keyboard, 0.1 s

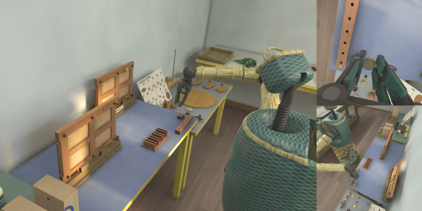R 213 846 1692, -16 98 9, -87 -19 45, 24. Base. Camera 995, 4 46 89, 100 -8 0

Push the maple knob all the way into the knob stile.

> a11 r8 s19 i1 j3 x12
